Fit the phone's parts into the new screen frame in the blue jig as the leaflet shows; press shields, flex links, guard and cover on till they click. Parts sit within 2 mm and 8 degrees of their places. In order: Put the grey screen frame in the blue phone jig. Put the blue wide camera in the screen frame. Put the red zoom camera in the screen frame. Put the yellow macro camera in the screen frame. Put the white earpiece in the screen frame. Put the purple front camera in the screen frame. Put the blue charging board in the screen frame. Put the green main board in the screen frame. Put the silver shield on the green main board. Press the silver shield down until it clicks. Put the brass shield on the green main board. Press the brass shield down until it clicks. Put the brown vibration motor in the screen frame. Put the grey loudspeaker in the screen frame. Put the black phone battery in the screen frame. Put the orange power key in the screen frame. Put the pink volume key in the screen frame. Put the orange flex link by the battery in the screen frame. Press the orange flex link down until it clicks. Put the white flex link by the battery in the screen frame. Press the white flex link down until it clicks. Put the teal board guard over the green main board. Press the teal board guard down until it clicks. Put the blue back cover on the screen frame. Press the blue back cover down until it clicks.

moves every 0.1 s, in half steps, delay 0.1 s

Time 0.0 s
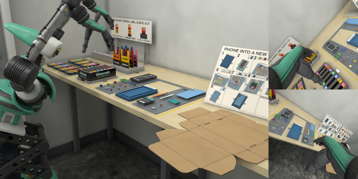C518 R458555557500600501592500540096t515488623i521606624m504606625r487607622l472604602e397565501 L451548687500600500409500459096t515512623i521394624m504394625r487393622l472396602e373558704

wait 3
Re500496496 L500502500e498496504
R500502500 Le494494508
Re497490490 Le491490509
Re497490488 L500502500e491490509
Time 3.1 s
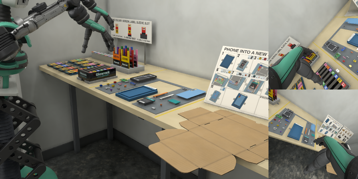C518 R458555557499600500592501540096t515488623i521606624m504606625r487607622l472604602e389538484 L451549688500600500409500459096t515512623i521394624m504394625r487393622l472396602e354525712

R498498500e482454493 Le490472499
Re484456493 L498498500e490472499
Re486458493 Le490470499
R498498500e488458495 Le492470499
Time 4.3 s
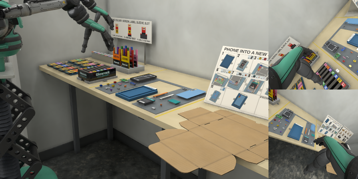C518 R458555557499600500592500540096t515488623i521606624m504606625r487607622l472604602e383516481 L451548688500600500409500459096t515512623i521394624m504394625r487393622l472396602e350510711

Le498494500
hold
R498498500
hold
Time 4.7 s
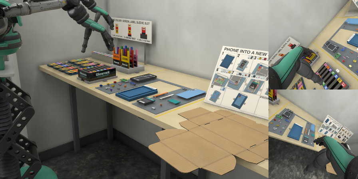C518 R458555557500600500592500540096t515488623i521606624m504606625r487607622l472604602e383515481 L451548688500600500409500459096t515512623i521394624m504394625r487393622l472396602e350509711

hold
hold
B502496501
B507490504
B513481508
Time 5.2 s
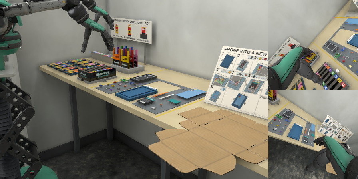C518 R459554557500600500592500540096t515488623i521606624m504606625r487607622l472604602e383514481 L451548688500600500409500458096t515512623i521394624m504394625r487393622l472396602e350509711

B519473512
B524465515
B529459518
B533453521
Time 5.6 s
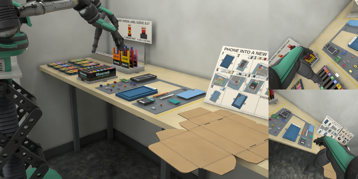C518 R472554554500600500590500543096t515488623i521606624m504606625r487607622l472604602e397514476 L460548684500600500411500455096t515512623i521394624m504394625r487393622l472396602e357509705

B537448523
B539444524
B541442525
B542440526
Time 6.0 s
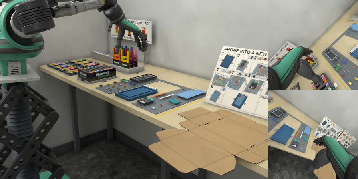C518 R497554551500600500587500549096t515488623i521606624m504606625r487607622l472604602e426514468 L477548679500600500414500449096t515512623i521394624m504394625r487393622l472396602e372509694

B543440526
B542440526
B541443525
B538446524
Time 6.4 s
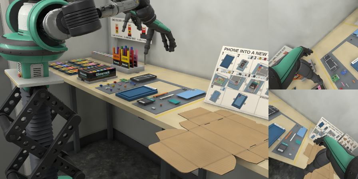C518 R530555548499600500583500556096t515488623i521606624m504606625r487607622l472604602e470514459 L499548675500600500418500442096t515512623i521394624m504394625r487393622l472396602e395509679

B535450522
B531455519
B527462516
B522469513
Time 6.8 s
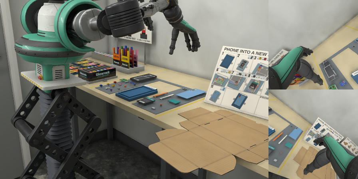C518 R551555548499600500580500560096t515488623i521606624m504606625r487607622l472604602e492515456 L513548673500600500421500438096t515512623i521394624m504394625r487393622l472396602e407509673

B516476511
B510484507
hold
hold
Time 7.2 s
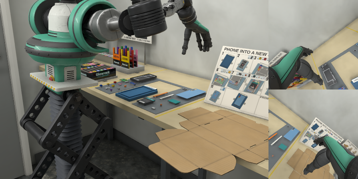C518 R561555548499600500578501562096t515488623i521606624m504606625r487607622l472604602e507515455 L520548672500600500423500436096t515512623i521394624m504394625r487393622l472396602e416509668

L492498501
hold
hold
hold
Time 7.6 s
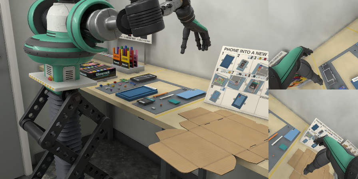C518 R559554548500600500578500562096t515488623i521606624m504606625r487607622l472604602e507514455 L518548672500600500423500436096t515512623i521394624m504394625r487393622l472396602e416509668

hold
hold
hold
hold
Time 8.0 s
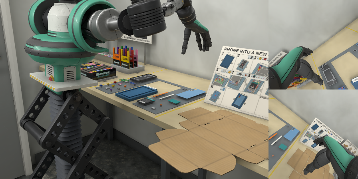C518 R560555548499600500578500562096t515488623i521606624m504606625r487607622l472604602e507514455 L519548672500600500423500436096t515512623i521394624m504394625r487393622l472396602e416509668

hold
hold
Li498500500m500512501r500507501l500501501
Li496500500m500543488r500533498l502518507
Li495500500m501558464r502561474l505549500
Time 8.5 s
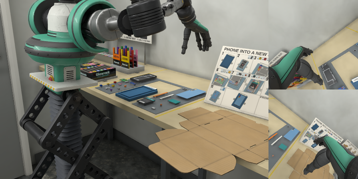C518 R560555548499600500578500562096t515488623i521606624m504606625r487607622l472604602e507514455 L519548672500600500423500436096t515512623i521394624m504396626r488395622l472396602e416509668

Lm502544455r502555453l507562474
Li498500500m502520466r504530452l505543454
Lm501505485r502505472
Lm500502493r500501489l501500480
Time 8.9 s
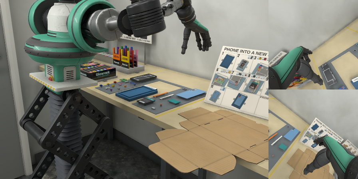C518 R560555548500600500578500562096t515488623i521606624m504606625r487607622l472604602e507514455 L519548672500600500423500436072t515512623i516396624m506455582r490459579l478461581e416509668

Lm500500495r500500495
Rm500499500 Ll501500496
Ri498500500m500488501r500494501l500499500 Lr500500498l500500498
Ri496500500m500457488r500467498l502482507
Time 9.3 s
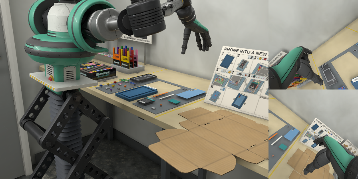C518 R560555548500600500578500562096t515488623i521606624m504606625r487607622l472604602e507514455 L519548672500600500423500436072t515512623i515394624m506456574r490460567l479461560e416509668

Ri495500500m502442464r502438474l505451500
Rm502456455r502445453l507438474
Ri498500500m502480466r503470452l505457455
Rm501495485r501493472l503484459
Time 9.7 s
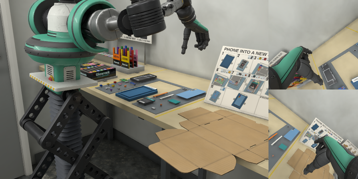C518 R560555548499600500578500562072t515488623i516604624m506546586r490542587l478544591e507514455 L519548672500600500423500436072t515512623i515394624m506456574r490460566l479461560e416509668

Rm500498493r500499491l500499480
Rm500500495r500500498
R498500500t500505501i500495501r500501496l500501498 L498508502500506500500t500495501i500504501
R496504504500498500500t500510501i500490501 L496522506502516500500
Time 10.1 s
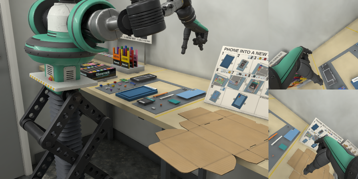C518 R560555548500600500578500562071t515488623i515605624m506543576r490540570l478538561e507514455 L519548672500600500423500436072t515512623i515394624m506456574r490460566l479461560e416509668

R494508506t500512501i500489501 L491538511504526500500t500495501i500505501
R489512509500496500500t500511500i500488496 L491548515506534498500t500496501i500505501
R487516513500494500500t500511494i500487488 L489554515506536498500t500486502i500515502m500500498r500500498l500500499
R483522515500494500500t500512487i501486483 L491554515506538498500t500497501i500503501m500501500r499500500l501500500
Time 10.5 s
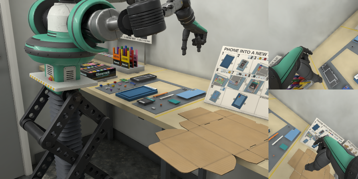C518 R559556549500600500577500564052t515500624i516592625m506544574r490540566l478539560e507515455 L518555674500600502414501450063t515506624i516401625m506456574r490460566l479461560e412513670

R481526517500492500500t501511484i501489487 L491554513504538500500t500489501i500511501m500500498r500500499l500500499
R479528519500492500500t501509488i501490494 L491556511504538500500t500505499i500494499m500500501r500500501l500500501
R479530521500490500500t501511494i501490499 L491556511506538498500t500499500i500502500l501500500e484522505
R479532521500490500500t501510497i501488500 L491556511506538498500t500506499i500493499l500500501
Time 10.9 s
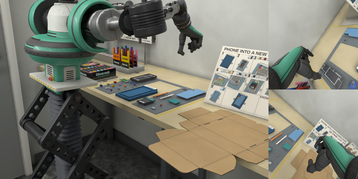C518 R555561553500600500574500568029t516515609i517575608m506544574r490540566l478539560e508516456 L516566677501600506403503474049t515497626i516411627m506456573r490460565l478461559e408519672

R479532519500490498500t501511499i501488500 L491554513506536498500t500503499
R479536519500492500500t501508499i501495499 L491558509504538498500
R481534519502492500500i500496500 L493556510504538498500
R481534519502490500500t500506500i500498500 L493556510506538500500
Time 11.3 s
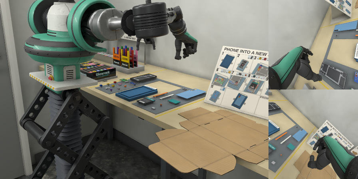C518 R551568556500600500569500572010t517528607i518562608m506543574r490540566l478539560e511517457 L515578679504599509400504501057t515502625i515404626m506456574r490460566l478461560e405524673

R483534517500490500500t499498500i500496499l501500499 L493556510506538500500
R483536517500490500500t500506496i502488494m500500498r500500498l501500498 L494556508506538498500
R483536515500490500500t500501500i500499500m500501500r501500500l501500500 L494558506506538498500
R483536515500490498500t500503501m500500501 L494558506506538498500
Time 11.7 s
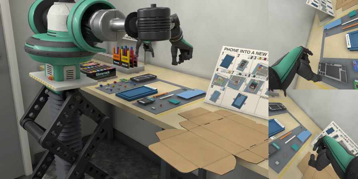C518 R547576561500600500563500577001t517533605i519554605m506543573r490540565l479539559e513521459 L513591681508599512405504530058t515503625i515404626m506456574r490460566l478461560e406533672

R483536515500492498500t500500502i499506503r500500501 L496556506506538500500
R483538515500492500500 L496556506506538500500e522530493
R485538513500490500500 L496558506506540500500e529526492
R487540513500490500500 L496558508506538498500e531532490
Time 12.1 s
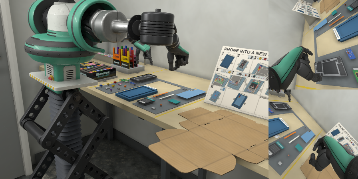C518 R544583563501600500559500581002t517534607i518559608m506543575r490540566l479539560e515523460 L513601682511599513415502552058t515503625i515404626m506456574r490460566l478461560e409538671

R487536513502490500500 L496552504506536498500
R487540511500492500500 L496550502504534498500
R487540509500492500500 L496538502504526500500
R489540509500490500500 L498518502502514500500
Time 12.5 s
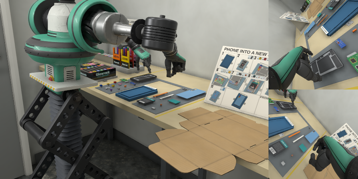C518 R542591566500600500553500585002t517534607i518560608m506543575r490540566l479539560e517528462 L512612683515598513431501572058t515503625i515404626m506456574r490460566l478461560e415545669

R489540509500490500500 L500504500
R491536509500492498500
R492532507500492498500
R494528504500494500500
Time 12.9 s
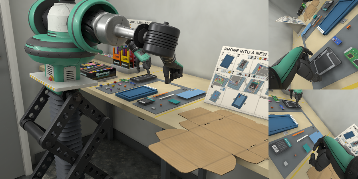C518 R539600568501600500547500588002t517534607i518560608m506543575r490540566l479539560e519533464 L512615684515598513435500576058t515503625i515404626m506456574r490460566l478461560e417546668

R496522504502496500500
R498516502502496500500
R498508502
hold
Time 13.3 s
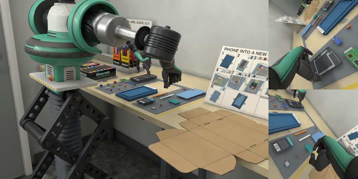C518 R539605569501600500544499590002t517534607i518560608m506543575r490540566l479539560e519535465 L512615684515598513435500576058t515503625i515404626m506456574r490460566l478461560e417546668

R500500500
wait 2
L498520500
L498538498502500500500
L498542496
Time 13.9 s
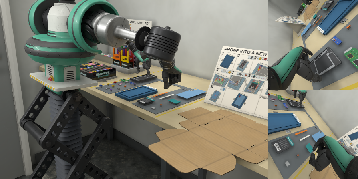C518 R539605569501600501544499590002t517534607i518560608m506543575r490540566l479539560e519535465 L512616684515598513435500576058t515503625i515404626m506456574r490460566l478461560e417547668

L500528498
L500514500
hold
hold
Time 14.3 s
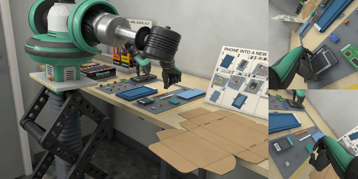C518 R539605569501600501544499590002t517534607i518560608m506543575r490540566l479539560e519535465 L512622683515598514435499576058t515503625i515404626m506456574r490460566l478461560e419550666

Lt500498500i500501500
Lt500495500i500503500
hold
L500500500t500496500i500503500
Lt500496497i500503499
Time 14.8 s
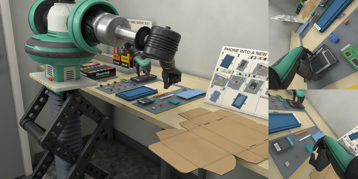C518 R539605569501600501544499590002t517534607i518560608m506543575r490540566l479539560e519535465 L512622683515598514435499576052t515499625i516407626m506456574r490460566l478461560e419550666

Lt500496497i500498500
Lt500495501i500504501m500500499r500500499l501500499
Lt500491502i500511501m500500497r500500497l501500497
Lt500488502i500517501
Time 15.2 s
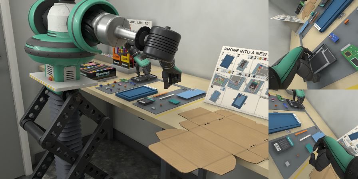C518 R539605569501600501544499590002t517534607i518560608m506543575r490540566l479539560e519535465 L512622683515598514435499576050t515496623i515406626m506456574r490460566l479461559e419550666

Lt500487501i500514501m500500497r500500497l501500497
Lt500485500i500515500m500500497r500500497l501500497
Li501514500m500500497
Lm500500497r500500497l500500498
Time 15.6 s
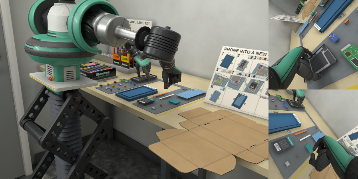C518 R539605569501600501544499590002t517534607i518560608m506543575r490540566l479539560e519535465 L512622683515598514435499576049t515496625i515409626m506456570r490460562l479461555e419550666

L498496498m500500497r500500497l500500498
L498484494
L497470484500502498500m500500497r500499498l500499498
L491464455e465476518
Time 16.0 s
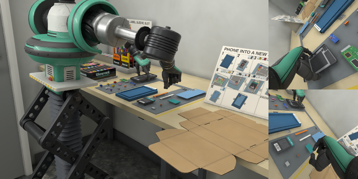C518 R539605569501600501544499590002t517534607i518560608m506543575r490540566l479539560e519535465 L512621682515598514435499576049t515496625i515408626m506456566r490460559l479461553e418549667

L485466427500500498500e453472521
L482474407m500499498r500499499l500499499
L480484401498500498500
L480490399498500496500
